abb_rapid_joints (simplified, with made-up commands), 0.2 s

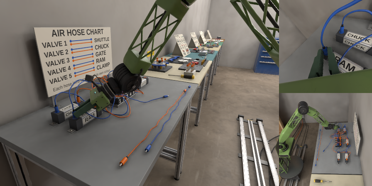R joints -13 38 110 129 34 -151, 932 316 58, 61 59 -53, 69 -72 -1, 14. Torso joints 541. Base. Camera 472 704 371, 41 -83 -37, -90 -44 1
MoveAbsJ [-13.5,38.4,110.1,128.7,33.7,-150.8], v10, fine, tool0;
g_MoveTo 14.3;
Set_torso [541.3];
Set_base [0.0,0.0,0.0];

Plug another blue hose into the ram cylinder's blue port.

g_MoveTo 1.1;
Set_base [0.0,-0.1,0.0];
